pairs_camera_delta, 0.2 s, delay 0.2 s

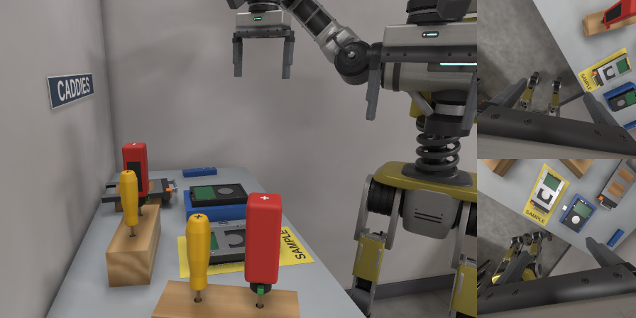R 50 -193 691, -2 96 28, -84 -17 51, 110. L 255 -62 446, -2 96 28, -85 -17 51, 110. Base. Camera 376, 2 -96 -28

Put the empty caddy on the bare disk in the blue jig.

R: position x=-4 y=+3 z=+3 rotation rx=-0.2 ry=-2.4 rz=-0.6 | L: position x=-1 y=+0 z=+0
